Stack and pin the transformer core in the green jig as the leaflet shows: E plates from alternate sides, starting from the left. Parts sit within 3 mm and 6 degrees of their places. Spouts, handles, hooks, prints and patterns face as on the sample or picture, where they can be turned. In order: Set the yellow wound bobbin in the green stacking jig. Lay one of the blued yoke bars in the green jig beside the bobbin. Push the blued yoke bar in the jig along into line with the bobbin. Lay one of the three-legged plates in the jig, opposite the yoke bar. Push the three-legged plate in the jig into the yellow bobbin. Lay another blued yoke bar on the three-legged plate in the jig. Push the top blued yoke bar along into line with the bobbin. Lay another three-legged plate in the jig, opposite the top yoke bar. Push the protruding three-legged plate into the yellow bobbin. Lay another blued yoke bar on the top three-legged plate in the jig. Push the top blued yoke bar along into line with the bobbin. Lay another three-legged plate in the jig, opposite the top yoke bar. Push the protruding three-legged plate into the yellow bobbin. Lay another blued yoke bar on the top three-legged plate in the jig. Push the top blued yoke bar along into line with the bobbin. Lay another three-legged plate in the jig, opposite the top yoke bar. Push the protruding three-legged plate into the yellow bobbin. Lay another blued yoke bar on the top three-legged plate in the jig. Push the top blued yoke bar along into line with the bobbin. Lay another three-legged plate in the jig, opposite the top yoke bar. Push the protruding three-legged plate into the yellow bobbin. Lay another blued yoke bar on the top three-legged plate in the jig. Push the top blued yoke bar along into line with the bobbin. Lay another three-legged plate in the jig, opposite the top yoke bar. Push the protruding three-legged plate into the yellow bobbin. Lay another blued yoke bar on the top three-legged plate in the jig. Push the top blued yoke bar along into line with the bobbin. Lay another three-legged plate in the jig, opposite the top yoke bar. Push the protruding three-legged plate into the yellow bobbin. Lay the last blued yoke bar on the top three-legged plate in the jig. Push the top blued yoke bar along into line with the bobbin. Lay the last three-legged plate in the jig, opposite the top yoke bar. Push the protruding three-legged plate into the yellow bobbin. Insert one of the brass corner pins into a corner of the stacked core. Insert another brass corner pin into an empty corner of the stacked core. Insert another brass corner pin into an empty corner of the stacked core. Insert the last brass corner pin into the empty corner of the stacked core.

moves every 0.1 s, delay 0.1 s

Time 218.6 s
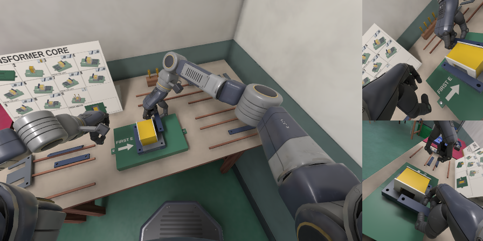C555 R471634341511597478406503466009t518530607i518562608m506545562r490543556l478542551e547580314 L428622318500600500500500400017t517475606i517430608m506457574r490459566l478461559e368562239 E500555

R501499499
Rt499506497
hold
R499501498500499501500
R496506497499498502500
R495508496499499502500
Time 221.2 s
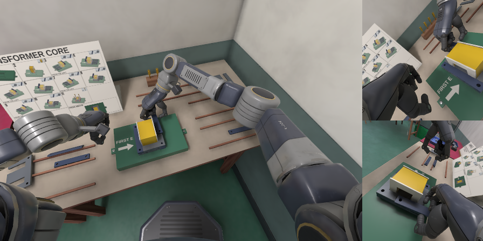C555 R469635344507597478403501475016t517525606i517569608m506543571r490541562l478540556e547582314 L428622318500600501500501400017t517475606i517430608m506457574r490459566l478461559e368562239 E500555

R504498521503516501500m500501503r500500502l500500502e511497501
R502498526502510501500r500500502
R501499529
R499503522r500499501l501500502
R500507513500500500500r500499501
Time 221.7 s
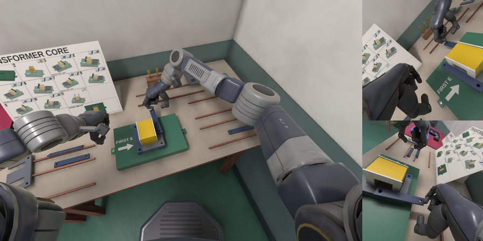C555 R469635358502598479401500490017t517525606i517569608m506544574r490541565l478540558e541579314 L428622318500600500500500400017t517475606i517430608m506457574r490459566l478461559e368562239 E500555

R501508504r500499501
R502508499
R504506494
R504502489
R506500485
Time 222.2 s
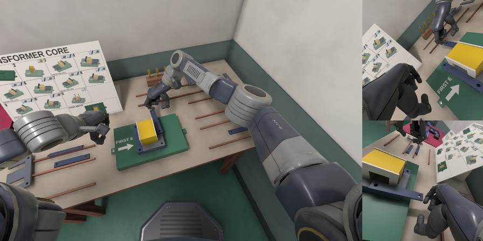C555 R470639357502598479400500490017t517525606i517569608m506544574r490540566l479540559e542581314 L428622318500600500500500400017t517475606i517430608m506457574r490459566l478461559e368562239 E500555

R507499481
R508499480e525505499
R507499480
R506499484
R505499487
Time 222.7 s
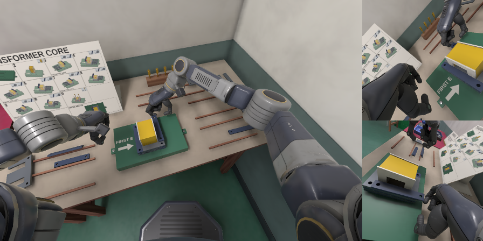C555 R473639348502598480400500490017t517525606i517569608m506544574r490540566l479540559e555584313 L428622318500600500500500400017t517475606i517430608m506457574r490459566l478461559e368562239 E500555

R504499490
R503499493
hold
hold
hold
R500494503500504500500t499493501i499507500
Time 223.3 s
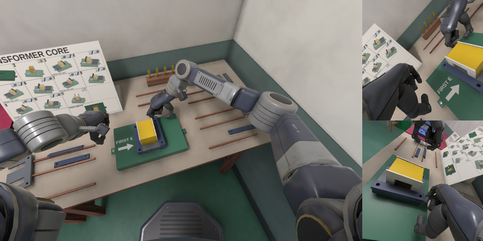C555 R474639345502598479400500490017t517525606i517569608m506544574r490540566l479540559e558585312 L428622318500600500500500400017t517475606i517430608m506457574r490459566l478461559e368562239 E500555

R501488507500509500500
R503488505500514500500t499494500
R504491499500516500500
R506494496500517500500e524498495
R506495494501518500500
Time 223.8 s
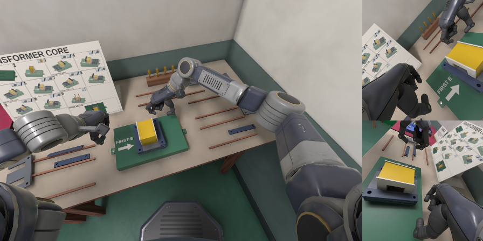C555 R475634347498598479401501512028t516517607i516576608m506544574r490540566l479540559e566584311 L428622318500600500500500400017t517475606i517430608m506457574r490459566l478461559e368562239 E500555

R506495493501518500500
R506496492500518501500
R506498491500518500500
R506498491500517500500e516493496
R506498491500517500500e516491496
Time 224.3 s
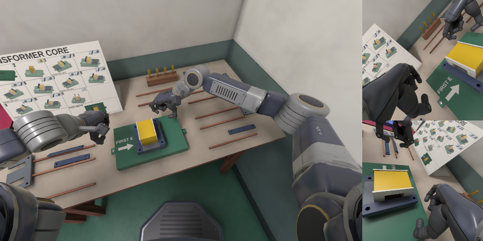C555 R477633343492598482410500544028t516517607i516576608m506544574r490540566l479540559e577582308 L428622318500600500500500400017t517475606i517430608m506457574r490459566l478461559e368562239 E500555

R506499490500518500500e513493496
R505500489499518500500e511496496
R505500489499518501500e508497497
R505501489500518500500
R504501489500518500500
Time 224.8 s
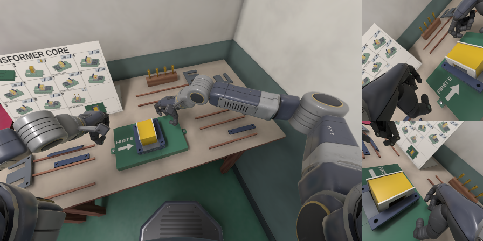C555 R480632339485598485430500571028t516517607i516576608m506544574r490540566l479540559e582579306 L428622318500600500500500400017t517475606i517430608m506457574r490459566l478461559e368562239 E500555

R503502488500518500500
R503503488500518500500
R501505487500518500500
R499507487500517500500
R496509488500514500500e487512501
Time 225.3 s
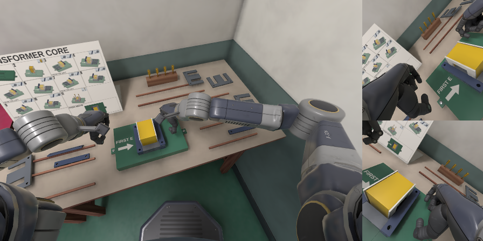C555 R481635333482598491457500590028t516517607i516576608m506544574r490540566l479540559e580587304 L428622318500600500500500400017t517475606i517430608m506457574r490459566l478461559e368562239 E500555

R493511490500510500500e486510502
R495508494500505500500e491507501
Re497502501
hold
hold
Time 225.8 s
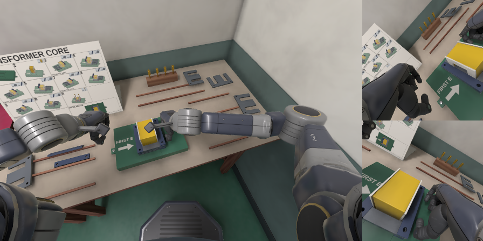C555 R479638330481598494469500595028t516517607i516576608m506544574r490540566l479540559e577589305 L428622318500600500500500400017t517475606i517430608m506457574r490459566l478461559e368562239 E500555

R500500498
R498501497
R497501497
R498500498
R498499499
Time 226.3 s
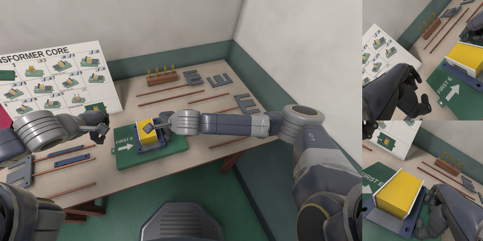C555 R477639329481598493468500595028t516517607i516576608m506544574r490540566l479540559e575590305 L428622318500600500500500400017t517475606i517430608m506457574r490459566l478461559e368561239 E500555

R498499499
hold
hold
hold
R512496498500501500500
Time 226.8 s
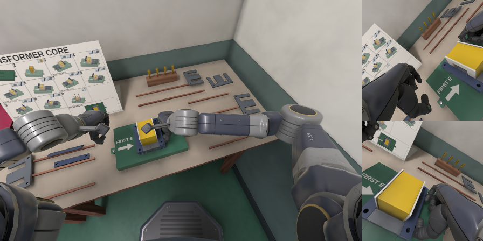C555 R477639329481598493468500595028t516517607i516576608m506544574r490540566l479540559e575590305 L428622318500600500500500400017t517475606i517430608m506457574r490459566l478461559e368561239 E500555

R524491497501502499500
R537488496501503498500e529491489
R545487494501504497500e535488485
R550487493501505497500e537487480
R551487493501506496500e539488476
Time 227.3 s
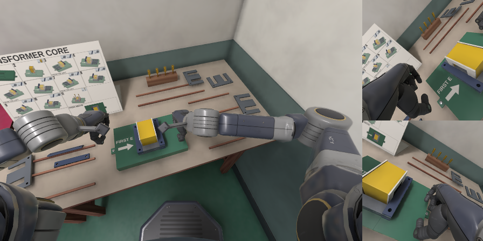C555 R496633327484599496475499597028t516517607i516576608m506544574r490540566l479540559e591586298 L428622318500600500500500400017t517475606i517430608m506457574r490459566l478461559e368562239 E500555

R551488492500506496500e538487472
R551488492500505496500e537485468
R552488492501505496500e535483464
R552489492501506496500e534483459
R551490492500506496500e531482456
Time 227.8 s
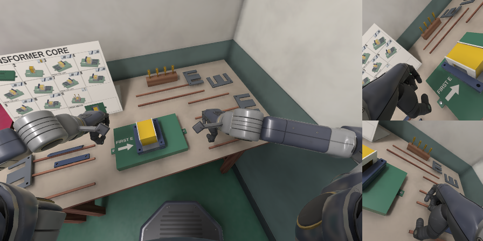C555 R525627323490600500486499599028t516517607i516576608m506544574r490540566l479540559e611578279 L428622318500600500500500400017t517475606i517430608m506457574r490459566l478461559e368562239 E500555

R551490491500506496500e527480452
R551490492500506496500e524479448
R551491492500505496500e519478445
R547493492500505496500
R542495493500505497500
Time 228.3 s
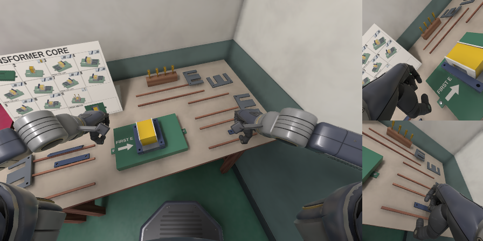C555 R552622319497600500496500600028t516517607i516576608m506544574r490540566l479540559e622567250 L428622318500600501500501400017t517475606i517430608m506457574r490459566l478461559e368561240 E500555

R533498495500504498500
R523501496500503498500
R512502498
R504501499
hold
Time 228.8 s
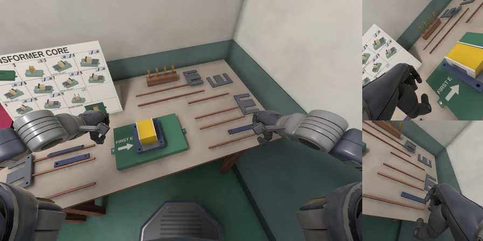C555 R563622317500600500500500600028t516517607i516576608m506544574r490540566l479540559e623565239 L428622318500600500500500400017t517475606i517430608m506457574r490459566l478461559e368561240 E500555

hold
R500499499
B500501500
B501507500
B501519500
B502533500
B503545500
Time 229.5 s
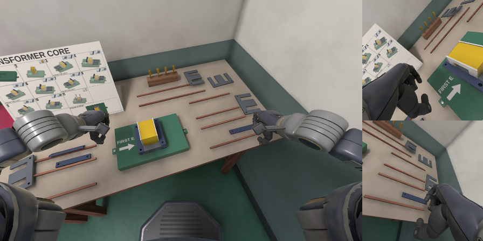C555 R562622317499600500500500600028t516517607i516576608m506544574r490540566l479540559e618565239 L427621318500600501500501400017t517475606i517430608m506457574r490459566l478461559e363561240 E500555

B503554500
B503559500
B504560499
B504558499
B503553500
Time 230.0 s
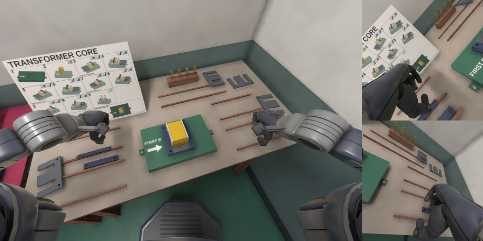C555 R563622317500600500500500600028t516517607i516576608m506544574r490540566l479540559e620565239 L428622318500600501500501400017t517475606i517430608m506457574r490459566l478461559e365561240 E500555

B502545500
B502534500
B502521500
R504501499
hold
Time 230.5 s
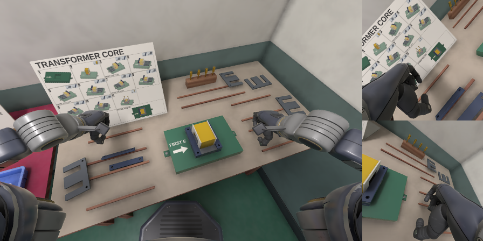C555 R564621317501600500500500600028t516517607i516576608m506544574r490540566l479540559e624565238 L429622318501600501500501400017t517475606i517430608m506457574r490459566l478461559e369562240 E500555

hold
hold
hold
hold
hold
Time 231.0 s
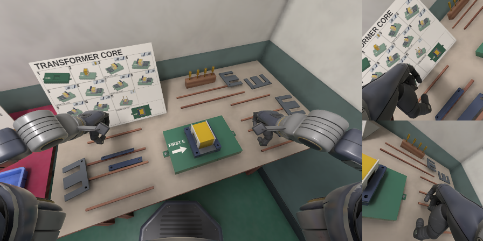C555 R563622317500600500500500600028t516517607i516576608m506544574r490540566l479540559e623565239 L428622318500600500500500400017t517475606i517430608m506457574r490459566l478461559e368561240 E500555

hold
L500499498500501500500t500501500
L498498496500507500500t498508501i499493500
L495497493500513500500t498507500
L493498492500517499500t499505500
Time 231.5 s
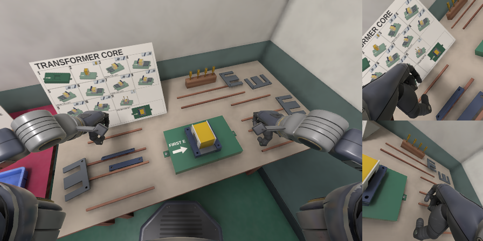C555 R563622317500600500500500600028t516517607i516576608m506544574r490540566l479540559e623565239 L427621317500600500493500400023t516480607i516427608m506457574r490459566l478461559e368558235 E500555

L493500491500519499500
L493502491500519499500
L493502492500519499500
L492502492500519500500
L492503491500519500500
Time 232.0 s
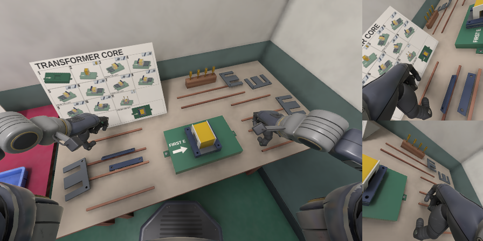C555 R563622317500600500500500600028t516517607i516576608m506544574r490540566l479540559e623565239 L423622313502600500459500409027t516482607i516424608m506457574r490459566l478461559e370551226 E500555

L493503491500519499500
L494503491500519499500
L494503491499519500500
L493504492499519500500
L493504492499520500500e499514504
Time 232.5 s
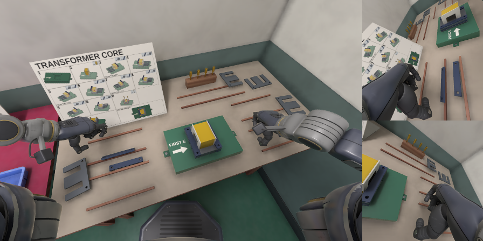C555 R563622318500600500500500600028t516517607i516576608m506544574r490540566l479540559e623565239 L419624309502600498430500428027t516482607i516424608m506457574r490459566l478461559e370560222 E500555

L493503491500519500500e500509506
L493504491500519500500e499508506
L493504491499519500500e498508508
L494504492499519500500e498507511
L493504492499519500500e498505512
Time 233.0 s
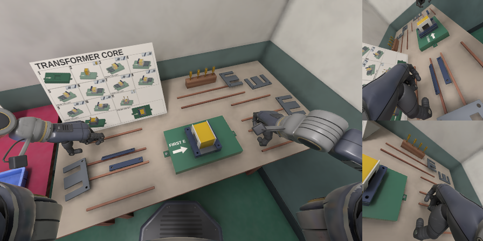C555 R563622317500600500500500600028t516517607i516576608m506544574r490540566l479540559e623564239 L416626304502600496409500458027t516482607i516424608m506457574r490459566l478461559e370565225 E500555

L493505491499519500500e498504512
L493504491500519500500e498503511
L493503491500519500500e498501512
L494504491499518501500e498500514
L494505492499518501500e498500514
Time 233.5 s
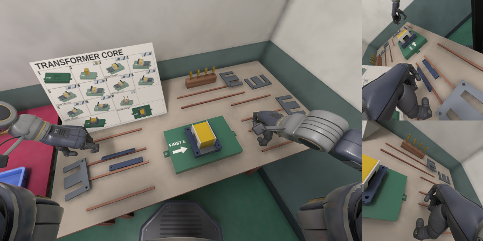C555 R563622317500600500500500600028t516517607i516576608m506544574r490540566l479540559e623565239 L412629300500600495400500492027t516482607i516424608m506457574r490459566l478461559e369567231 E500555

L493505492499519500500e498499514
L493505492499519500500
L493505491499518501500
L494505491499518501500
L493505491499519501500
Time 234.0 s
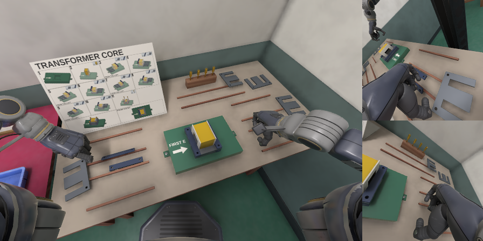C555 R563622317500600500500500600028t516517607i516576608m506544574r490540566l479540559e623565239 L408632296498600494404499527027t516482607i516424608m506457574r490459566l478461559e368567238 E500555

L493505491499519500500e499497512
L494505492500518500500e499495510
L494505492500518501500
L494505491499519501500
L494506491499519501500
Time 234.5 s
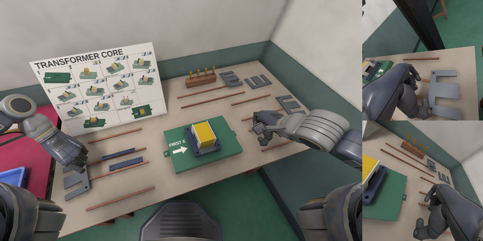C555 R563621317500600500500500600028t516517607i516576608m506544574r490540566l479540559e623564239 L404634292495600494419499559027t516482607i516424608m506457574r490459566l478461559e368565243 E500555

L493507491500519501500
L493507491500519501500e500497507
L494507491499518501500e500496508
L494508492499517501500e500498507
L495509493500515500500e500499505
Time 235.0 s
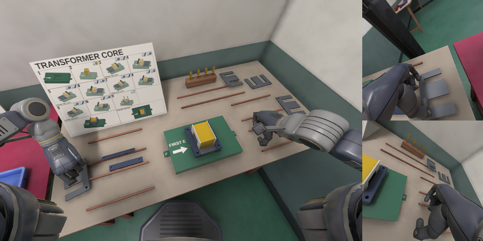C555 R563622317500600500500500600028t516517607i516576608m506544574r490540566l479540559e623565239 L400639287491600496445499584027t516482607i516424608m506457574r490459566l478461559e368565247 E500555

L497506495500509500500e500500502
hold
hold
hold
L501508500
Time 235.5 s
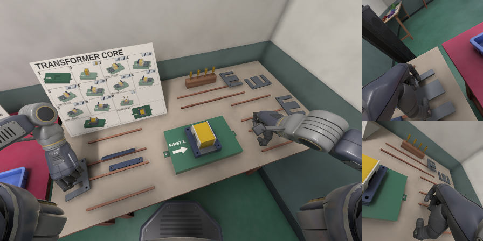C555 R563622317500600500500500600028t516517607i516576608m506544574r490540566l479540559e623565239 L399641286491600497455499589027t516482607i516424608m506457574r490459566l478461559e368565248 E500555

L501516499500499500500
L500518499
L500516499
L500509499
L500503499
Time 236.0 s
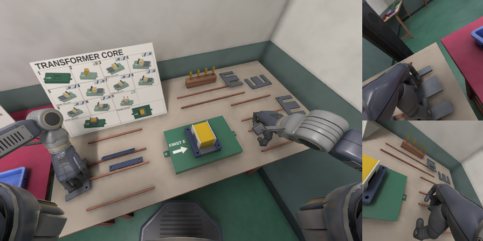C555 R563622317500600500500500600028t516517607i516576608m506544574r490540566l479540559e623565239 L399649286491600496454499589027t516482607i516424608m506457574r490459566l478461559e369570249 E500555

hold
hold
Lt501495500i501504500
Lt501494500i501505500
Li501505500
Lt500502500i500501500
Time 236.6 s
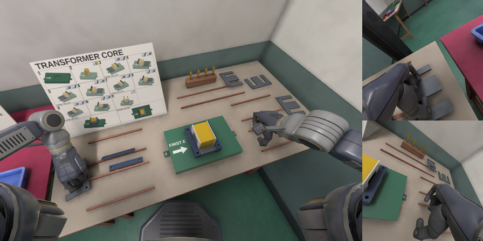C555 R563622317500600500500500600028t516517607i516576608m506544574r490540566l479540559e623565239 L399649286491600496454499589023t516479607i517427608m506457574r490459566l478461559e369570249 E500555

Lt500496498i500506498m500500498r500500499
Lt500491497i501510496m500500497r500500497l501500498
Lt500492498i501509497m500500497
Lt501490497i502511496m500500497r500500497l501500497
Lm500500497r500500497
Lt501489497i502512496m500500497r500500497l500500498
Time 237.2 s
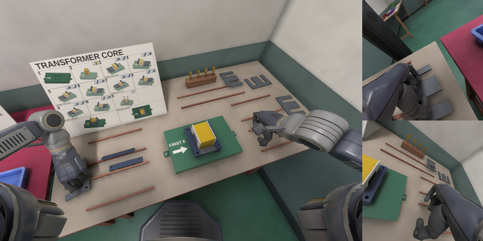C555 R563622317500600500500500600028t516517607i516576608m506544574r490540566l479540559e623565239 L399649286491600496454499589023t516480607i517427608m506457570r490460562l479460556e369570249 E500555

Lt501488497m500500497r500500497l500500498
Lt501488496i502513495m500500497l500499498
hold
L500499500t501486496i502514495m500499498r500499498l500499498
L500498500i502515494m500499498
L500495499
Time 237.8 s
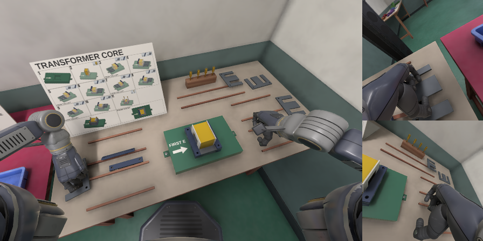C555 R563622317500600500500500600028t516517607i516576608m506544574r490540566l479540559e623565239 L399649286491600496454499589023t517480607i517427608m506456565r490459558l478459553e369570249 E500555

L501492499t501485495m500499498r499499499l500499499
L501489499
L500488499
L500487499r500499499l500500499e499491500
L501489499e499491501
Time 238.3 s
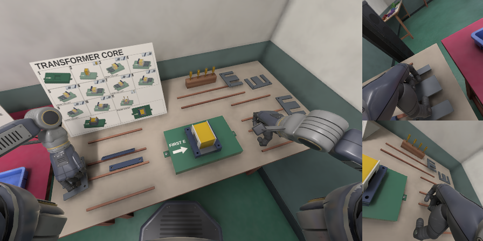C555 R563622317500600500500500600028t516517607i516576608m506544574r490540566l479540559e623565239 L399645286491600497454499589024t517480607i516427608m506455563r490458557l478458552e368567248 E500555

L501493499
L500496499
hold
hold
hold
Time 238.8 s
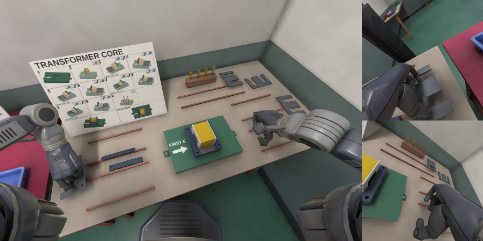C555 R563621317500600500500500600028t516517607i516576608m506544574r490540566l479540559e623564239 L399642286491600496454499589024t517480608i516427608m506455563r490457556l478458551e368565248 E500555

L508495502499493501500
L516492504499486501500
L520492505500483501500
L521493506500482500500
L522494506500481500500e501504500
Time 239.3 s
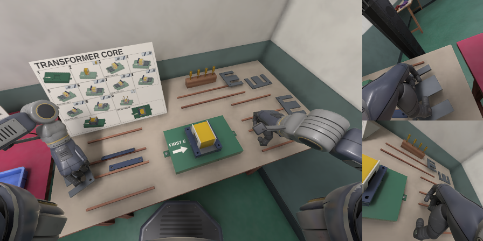C555 R563621317500600500500500600028t516517607i516576608m506544574r490540566l479540559e623564239 L407639288491599493434499575024t517480608i516427608m506455563r490457556l478458551e368568248 E500555

L522495506500481501500e500502498
L521496506500481501500e500503497
L521496506500481500500e500504496
L521495505500481500500
L521496505499481500500
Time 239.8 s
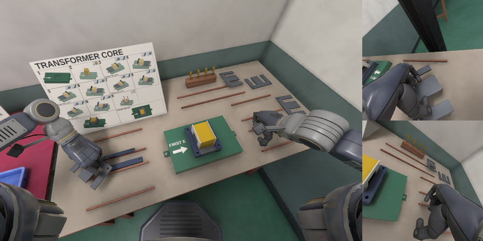C555 R563622317500600500500500600028t516517607i516576608m506544574r490540566l479540559e623565239 L419637291493599489412499547024t517480608i516427608m506455563r490457556l478458551e368570246 E500555

L521496506499481500500
L521496506500481500500
L521496506500481500500e500501495
L521496506499481500500
L521496505499481500500
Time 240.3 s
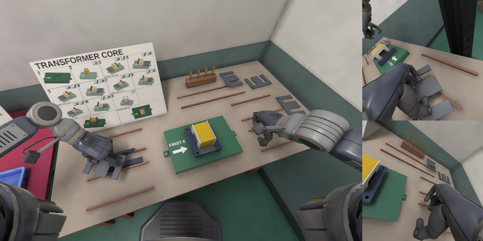C555 R563622317500600500500500600028t516517607i516576608m506544574r490540566l479540559e623565239 L430636295497599486401499513024t517480608i516427608m506455563r490457556l478458551e369572244 E500555

L521497506500481500500
L521497506500481500500
L521497505499482500500e500500500
L521496505499482500500e499497501
L521496506500481500500e499496501
